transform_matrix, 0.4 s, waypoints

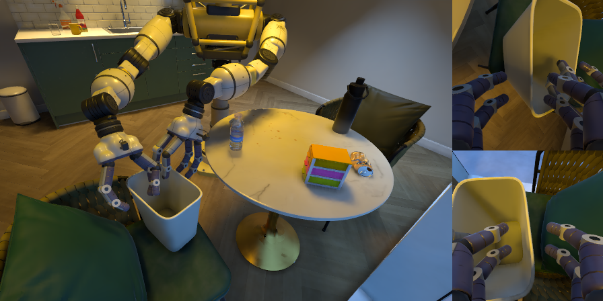R 1130 -317 693, 48 36 -80, 66 -75 5, 86, tips 29 -56 235, 29 56 235, -29 56 235, -29 -53 235. L 993 -213 699, 44 -32 -84, 60 -59 54, 94, tips 29 59 235, 29 -60 235, -29 -60 235, -29 53 234. Camera 1674 -49 1293, -81 6 -58, 4 100 4
right matrix: 0.582 0.657 0.479 1.130 0.551 -0.752 0.361 -0.317 0.597 0.053 -0.800 0.693; gripper: 0.086; thumb: 0.029 -0.056 0.235; index: 0.029 0.056 0.235; middle: -0.029 0.056 0.235; ring: -0.029 -0.053 0.235
left matrix: 0.672 0.599 0.435 0.993 0.738 -0.592 -0.324 -0.213 0.064 0.539 -0.840 0.699; gripper: 0.094; thumb: 0.029 0.059 0.235; index: 0.029 -0.060 0.235; middle: -0.029 -0.060 0.235; ring: -0.029 0.053 0.234

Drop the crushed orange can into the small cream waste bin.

right matrix: 0.590 0.648 0.482 1.128 0.551 -0.759 0.348 -0.323 0.591 0.060 -0.805 0.775; gripper: 0.088; index: 0.029 0.057 0.235; middle: -0.029 0.057 0.235; ring: -0.029 -0.061 0.234
left matrix: 0.686 0.590 0.425 0.986 0.724 -0.611 -0.320 -0.204 0.070 0.527 -0.847 0.813; gripper: 0.096; thumb: 0.029 0.061 0.235; index: 0.029 -0.061 0.235; middle: -0.029 -0.061 0.235; ring: -0.029 0.069 0.234
